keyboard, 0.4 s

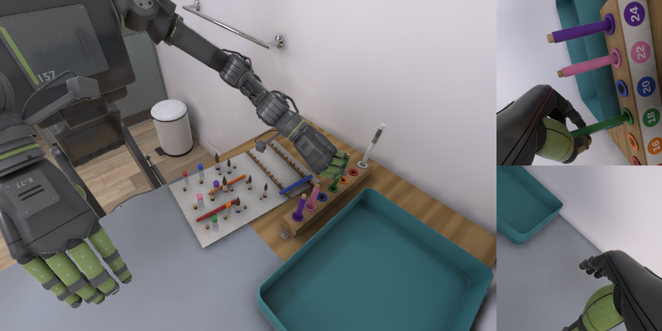R -195 325 151, 0 100 0, 70 0 -71, 96, tips 15 -12 123, 21 106 124, 4 106 125, -13 107 122, -28 104 102. L 237 446 416, 87 49 7, -9 0 100, 1, tips 16 -35 124, 16 -58 125, 7 -45 63, -10 -43 56, -22 -42 51. Base. Camera 570, 2 73 69, 100 -2 0

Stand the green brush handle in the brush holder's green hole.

L> f9 x1
